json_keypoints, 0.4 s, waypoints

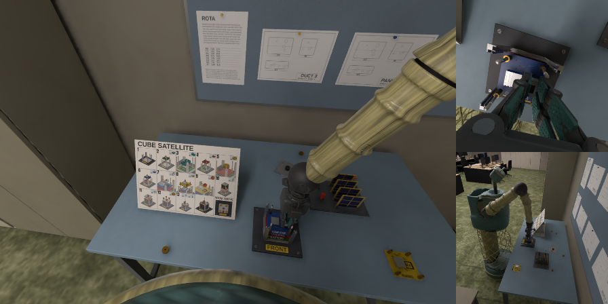R 515 -75 103, 0 0 -100, 16 -99 0, 13. Base. Camera 129 24 749, 70 22 -68, 30 -95 0
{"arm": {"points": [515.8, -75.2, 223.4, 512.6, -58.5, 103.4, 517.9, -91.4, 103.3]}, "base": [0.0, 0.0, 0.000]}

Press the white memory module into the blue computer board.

{"arm": {"points": [516.2, -74.5, 208.5, 513.9, -64.4, 88.6, 517.2, -84.1, 88.5]}}
